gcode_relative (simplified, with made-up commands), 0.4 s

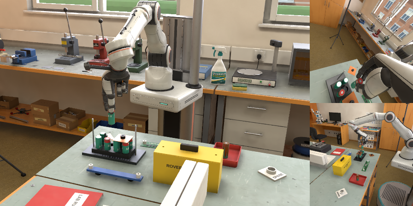R 611 100 200, 0 0 -100, -71 -71 0, 16, tips 22 48 176, 34 83 178, 9 87 178, -15 61 80, -31 59 72. Base. Camera 1651 927 686, -81 -48 -33, -52 85 2

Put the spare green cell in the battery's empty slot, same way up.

G91 G1 X-0.1 Y-0.7 Z-35.0 A0.0 B0.0 C0.0 S1.2
